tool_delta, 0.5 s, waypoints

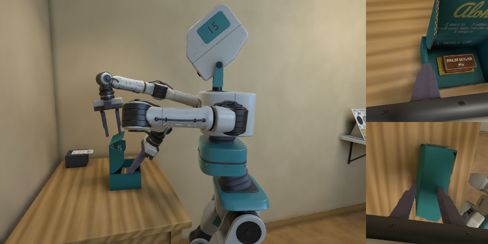R -330 223 1018, 13 99 3, 96 -13 23, 48. L -227 376 934, -58 82 6, -22 -22 95, 0. Base. Camera 468, 0 16 99, 100 -2 0

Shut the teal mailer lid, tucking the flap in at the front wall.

R503529541500500501500 L492495512502497501500 B500500500
